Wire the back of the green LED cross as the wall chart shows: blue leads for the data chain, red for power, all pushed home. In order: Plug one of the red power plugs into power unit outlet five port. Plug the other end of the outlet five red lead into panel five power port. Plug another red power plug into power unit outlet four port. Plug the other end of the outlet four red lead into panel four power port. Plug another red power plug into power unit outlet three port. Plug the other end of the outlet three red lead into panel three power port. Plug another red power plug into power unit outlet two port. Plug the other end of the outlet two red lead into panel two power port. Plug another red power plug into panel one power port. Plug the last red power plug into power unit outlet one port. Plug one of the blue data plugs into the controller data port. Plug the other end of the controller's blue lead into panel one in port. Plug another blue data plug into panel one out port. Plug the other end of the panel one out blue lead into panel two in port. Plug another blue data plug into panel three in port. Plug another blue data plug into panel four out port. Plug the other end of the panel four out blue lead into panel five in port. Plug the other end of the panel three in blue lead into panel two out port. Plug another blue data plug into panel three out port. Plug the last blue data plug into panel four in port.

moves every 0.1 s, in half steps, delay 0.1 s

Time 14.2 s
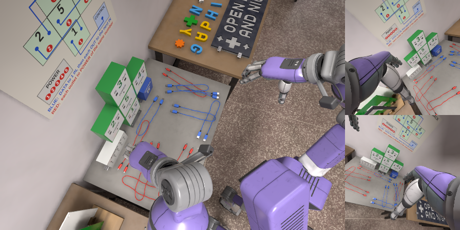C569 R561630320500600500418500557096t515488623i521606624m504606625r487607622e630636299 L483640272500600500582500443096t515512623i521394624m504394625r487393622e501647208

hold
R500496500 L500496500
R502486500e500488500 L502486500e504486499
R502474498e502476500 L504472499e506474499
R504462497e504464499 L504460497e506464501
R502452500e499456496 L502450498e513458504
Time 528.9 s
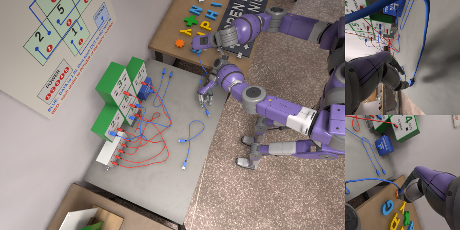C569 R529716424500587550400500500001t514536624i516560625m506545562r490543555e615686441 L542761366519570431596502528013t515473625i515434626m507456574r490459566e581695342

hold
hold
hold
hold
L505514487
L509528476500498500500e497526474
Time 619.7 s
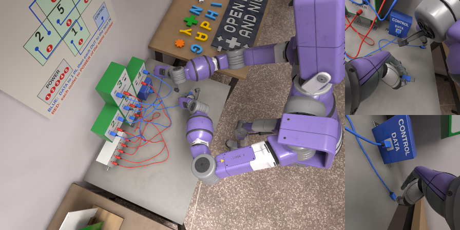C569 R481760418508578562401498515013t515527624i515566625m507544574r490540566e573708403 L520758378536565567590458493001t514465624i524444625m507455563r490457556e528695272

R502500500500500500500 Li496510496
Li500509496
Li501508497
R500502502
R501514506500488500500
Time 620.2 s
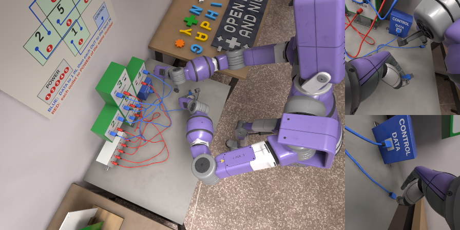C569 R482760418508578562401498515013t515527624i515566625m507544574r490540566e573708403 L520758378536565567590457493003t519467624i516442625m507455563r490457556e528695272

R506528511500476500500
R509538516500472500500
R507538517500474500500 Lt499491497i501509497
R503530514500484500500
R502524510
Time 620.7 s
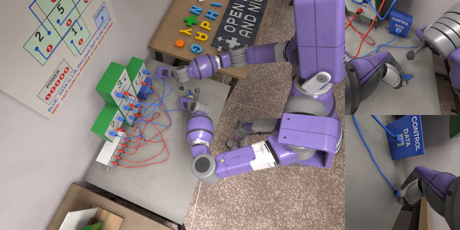C569 R482767421497578563400498497013t515527624i515566625m507544574r490540566e579712409 L520758378536565567590457493003t519467624i516442625m507455563r490457556e528695272

R501512506500498500500
R501506504
hold
Rt502500501
Rt502501501i501497500
Rt502504500i501495500
Rt502506500i501494500
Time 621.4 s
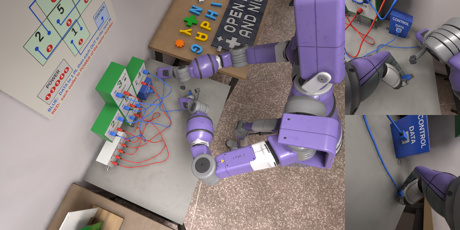C569 R482770422495578562400498494013t513527624i515566626m507544574r490540566e580712409 L520758378536565567590457493003t518467624i516442625m507455563r490457556e528695272

Ri501493500
Rt501505500i501493500
Rt501505500i501492499
Rt501505500i501491499
Rt501501500
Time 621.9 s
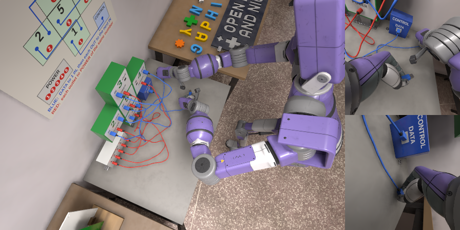C569 R482769422494578562400498494005t514533625i515561627m507544574r490540566e580712409 L520758378536565567590457493003t518467624i516442625m507455563r490457556e528695272

Rt502508497i502488496m500500499r500500499
Rt502516494i503481492m500500497r500500497
Rt503523491i505476489
Rm500500497r500500497 Lt499491497i502510497
R504504501m500500497r500500497
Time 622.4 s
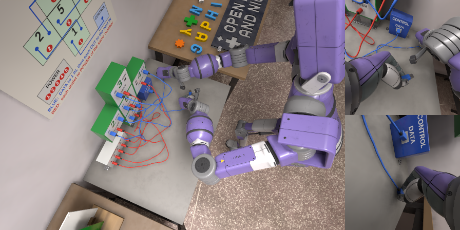C569 R482769422494578563400498494002t515535624i515559626m507544572r490540564e580712409 L520758378536565567590457493003t518467624i516442625m507455563r490457556e528695272

R504494501t503521492m500500497
R503480504m500500497r500500497
R501462504t502518493i504479492m500500497r500501497
R500452502t502512496i503486495m500500497
R500460500t501510497i502489496m500500497r500501498
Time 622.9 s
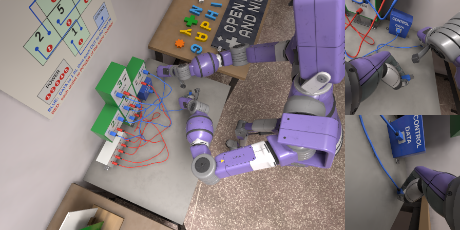C569 R483765423495578562400498494002t515534624i516558626m507544568r490540559e581712411 L520758378536565567590457493003t517467624i516442625m507455563r490457556e528695272

R500474500m500500497r500501498e498488513
R500488500m500500497
Rt502511497m500501498r500501499
hold
hold
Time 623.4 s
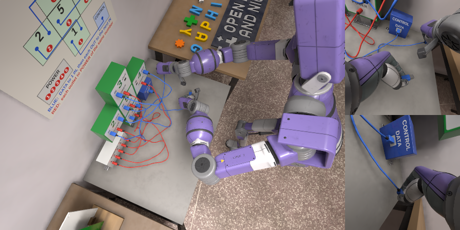C569 R483759423495578562400498494003t514534624i516559626m507544563r490542556e581710414 L520758378536565567590457493003t517467624i516442625m507455563r490457556e528695272

R507488496500494500500 L498478498496500499500
R517476493500488500500 L497456495491498498500
R529464492498482500500 L494432493489498498500t501490497i501511496e480452500
R534456489498478500500t502512496i502488496r500501499 L496420491487498498500t501491498i501510497e478442500
R534452489498476500500t502514495i502486495 L494412491485496499500t501490497i501511496e478438504
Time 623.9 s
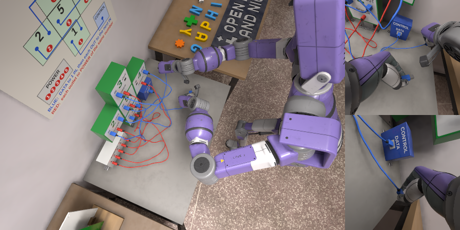C569 R486755421490578562401498486003t515534624i516559626m507545563r490542556e585710420 L520750377536568564590456496003t517467624i516442625m507455563r490457556e526690272

R534452489498476500500t502517494i502484494 L496412491483496497500t502488497i502513496e481440506
R536450489498474500500t503518494i503481493 L494410491483498497500t502485496i503515495e483440507
R536452489498474498500t503520493i504479492 L494414491485498497500t502483495i503517494e486442509
R534450489498474498500t503522492i504478491 L494410491485498497500t502481493i503519492e488438511
R534452489498476498500 L496414491485498495500t502480492i503521491e490442512
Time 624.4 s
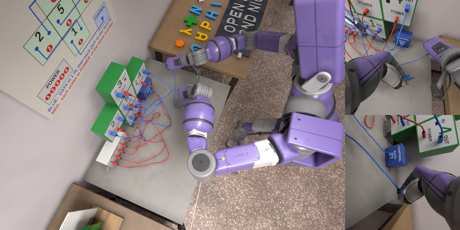C569 R495742418476579557407497464003t515534624i517558626m507545563r490543555e596706433 L518727374535575556589455505003t517467624i517442626m507455563r490457556e521674273

R533450489498476500500i501477490 L494412493487498496500e493442514
R531458490498478498500 L494420491487498496500
R523466491498484498500 L494438493489498496500
R515478495500488498500t504518494i503481493 L495460497t501482494i503519492
R507490496500494500500t504516495i503483494 L498482500496500499500t501485495i503517493
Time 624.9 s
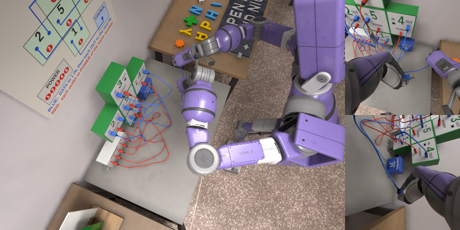C569 R502731415466580550415497447002t514534624i516558626m507545563r490543555e603700441 L517707371537580548587453513002t517466624i516442626m507455563r490457556e520661276

R502496500t503510497i502489497 Lt501491497i502510496
Lt500492498i501509497
hold
Rt501510497
hold
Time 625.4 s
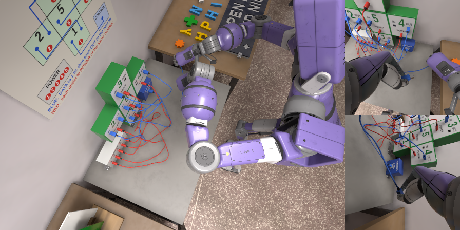C569 R503729415465580549417497444003t516534624i516559627m507545563r490543555e604699442 L517704371537581546587452514004t517467624i516442625m507455563r490457556e519659277

hold
hold
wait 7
R496496491502490502500 L481482498497496496500
R492490479505480503500t500510497i502488496 L458460496492492491500
R490486471505470505500 L438442496487490486500
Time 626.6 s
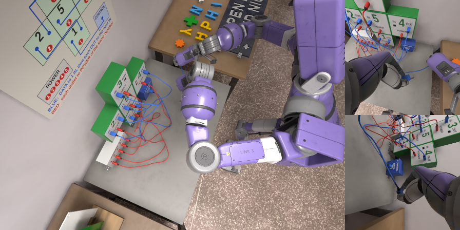C569 R503729414463579548418497442003t516534624i516559627m507545563r490543555e604699442 L515703371537581546586452515004t517467624i516442625m507455563r490457556e519659277

R489484466507462505500 L425430495484488483500
R487482464507460507500t500511497i502487496 L421424493484488481500
R486480462506460509500t500514496i502485495 L419422494484488481500
R486482462506460507500t500516495i502483494 L421428493486488482500t501489497i502510497
R487480464506460507500t501518493i502481492 L423430493489486486500t501487496i502513496
